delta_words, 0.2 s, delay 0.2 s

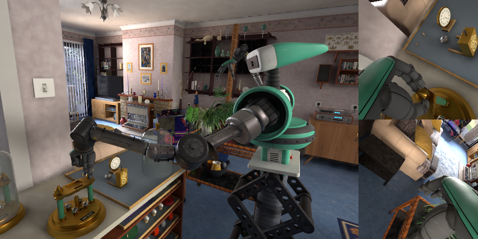R 325 10 1416, 1 100 1, -85 1 52, 96, tips 15 -12 123, 21 106 124, 4 106 125, -13 107 122, -28 104 102. L -321 370 669, 0 100 -1, 51 0 -86, 20, tips 16 -29 124, 23 -64 124, 7 -65 125, -9 -40 61, -21 -40 54. Base. Camera 1332, 1 22 97, 100 -4 0

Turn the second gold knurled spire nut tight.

R right 1 tipaway 0t500500500 L right 0 tipaway 1 ccw 44 close 1t500499500i500500501m500500500r500500500l501500499 B500500500
